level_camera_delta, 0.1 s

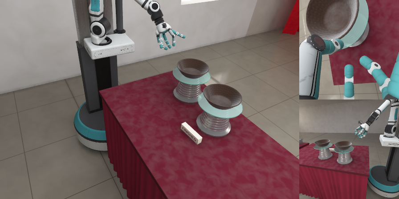R 161 638 1345, 47 76 -45, -56 65 52, 41, tips 0 -29 147, 113 -36 129, 17 23 147, -17 23 147, -113 -37 129. Base. Camera 945, 3 63 78, 100 -5 0

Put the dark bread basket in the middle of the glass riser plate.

done
